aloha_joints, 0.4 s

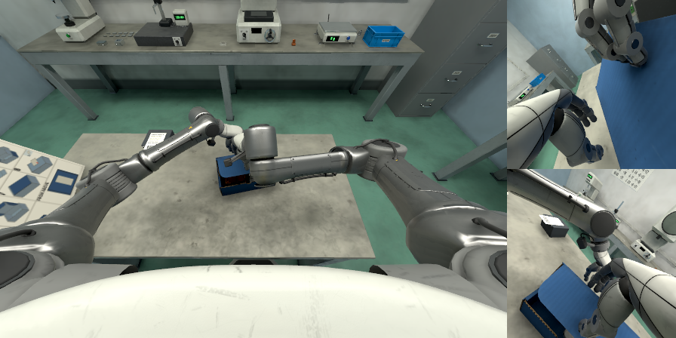R joints 55 29 -74 129 22 -92 77, 502 43 178, 3 1 -100, 92 40 3, 59, tips 12 13 134, 25 89 136, 7 88 135, -11 43 72. L joints 41 35 -47 96 67 -57 -19, 646 67 71, 2 -9 -100, -35 93 -9, 42, tips 14 -21 134, 25 -79 136, 7 -80 135, -11 -43 71. Torso joints 791. Base. Head 0 56. Camera 127 1 677, 56 0 -83, 0 -100 0
[0.723, 0.605, -0.820, 1.673, 1.168, -1.000, -0.324, 0.40, 0.014, -0.021, 0.134, 0.025, -0.079, 0.136, 0.007, -0.080, 0.135, -0.011, -0.043, 0.071, 0.961, 0.512, -1.293, 2.252, 0.392, -1.611, 1.348, 0.57, 0.012, 0.013, 0.134, 0.025, 0.089, 0.136, 0.007, 0.088, 0.135, -0.011, 0.043, 0.072, 0.791, 0.000, 0.000, 0.000, 0.001, 0.978]

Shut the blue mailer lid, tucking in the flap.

[0.723, 0.605, -0.820, 1.672, 1.170, -1.000, -0.326, 0.41, 0.014, -0.022, 0.134, 0.025, -0.079, 0.136, 0.007, -0.080, 0.135, -0.011, -0.044, 0.071, 0.960, 0.513, -1.292, 2.246, 0.392, -1.605, 1.345, 0.56, 0.012, 0.015, 0.134, 0.025, 0.087, 0.136, 0.007, 0.088, 0.135, -0.011, 0.044, 0.071, 0.790, 0.000, 0.000, 0.000, 0.000, 0.977]
